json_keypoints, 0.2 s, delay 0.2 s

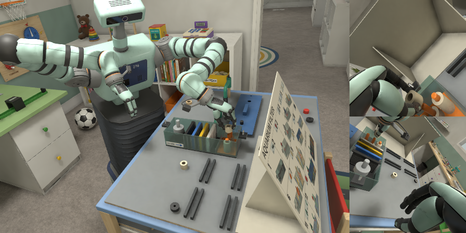R 460 -133 920, 0 0 -100, 100 0 0, 17, tips 12 24 105, 20 54 105, 5 55 106. L 699 119 863, 20 14 -97, -80 -55 -24, 10, tips 13 -23 104, 13 -54 105, 5 -37 53. Base. Camera 1226 -375 1364, -75 41 -52, 54 83 -11
{"right": {"points": [459.7, -133.2, 1039.9, 441.5, -132.9, 919.8, 478.7, -132.8, 920.0], "thumb": [12.4, 24.4, 104.7], "index": [19.6, 53.8, 105.3], "middle": [5.1, 54.5, 105.7]}, "left": {"points": [675.2, 102.8, 979.7, 686.9, 110.8, 859.6, 711.2, 127.4, 866.9], "thumb": [12.9, -22.9, 104.1], "index": [12.8, -54.3, 105.0], "middle": [5.2, -37.5, 52.5]}, "base": [0.0, 0.0, 0.000]}

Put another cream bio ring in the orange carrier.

{"right": {"points": [459.6, -133.2, 1039.7, 441.3, -133.0, 919.7, 478.7, -132.9, 919.8], "thumb": [12.5, 25.0, 104.7], "middle": [5.1, 53.8, 105.7]}, "left": {"points": [678.8, 107.8, 975.0, 690.8, 115.2, 855.4, 707.0, 126.2, 859.4], "thumb": [13.8, -32.6, 101.4], "index": [14.3, -44.5, 102.1], "middle": [5.2, -37.0, 53.2]}, "base": [-0.1, 0.1, 0.000]}
